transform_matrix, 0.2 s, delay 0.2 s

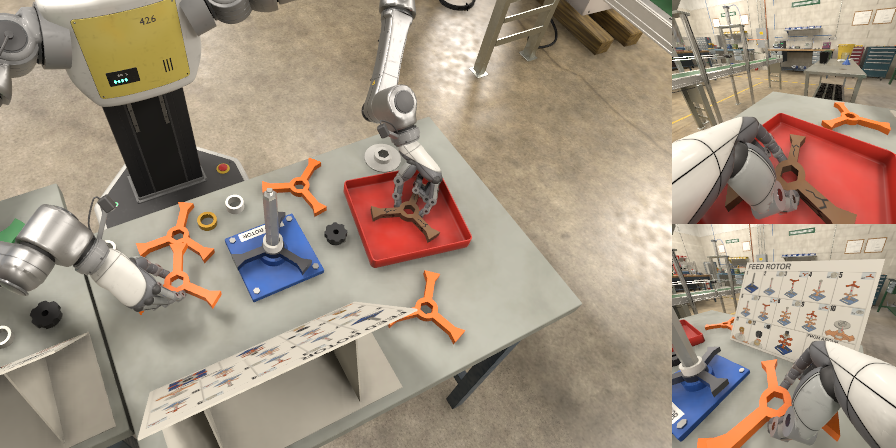R 659 -108 79, -11 54 -84, 98 19 0, 26, tips 13 18 134, 16 72 135, 7 48 73, -11 44 65. L 663 429 21, 35 -42 -84, -77 -64 0, 25, tips 14 -22 134, 17 -77 135, 7 -48 68, -11 -47 60. Base. Camera 1185 -100 997, -47 30 -83, 46 89 6
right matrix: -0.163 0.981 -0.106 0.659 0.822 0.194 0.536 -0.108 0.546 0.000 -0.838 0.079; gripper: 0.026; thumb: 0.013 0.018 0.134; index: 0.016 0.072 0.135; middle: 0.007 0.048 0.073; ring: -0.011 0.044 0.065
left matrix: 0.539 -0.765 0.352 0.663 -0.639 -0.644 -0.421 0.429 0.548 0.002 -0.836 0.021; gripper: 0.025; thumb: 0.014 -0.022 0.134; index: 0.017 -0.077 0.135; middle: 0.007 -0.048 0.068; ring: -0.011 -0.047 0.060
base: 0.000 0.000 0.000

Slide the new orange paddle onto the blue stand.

right matrix: 0.080 0.995 0.052 0.629 0.835 -0.095 0.543 -0.066 0.545 0.000 -0.838 0.140; gripper: 0.011; thumb: 0.014 0.041 0.129; index: 0.019 0.050 0.128; middle: 0.007 0.048 0.068; ring: -0.011 0.045 0.061
left matrix: 0.538 -0.765 0.354 0.663 -0.640 -0.644 -0.419 0.429 0.549 0.000 -0.836 0.020; gripper: 0.010; thumb: 0.014 -0.042 0.130; index: 0.018 -0.056 0.130; ring: -0.011 -0.046 0.060
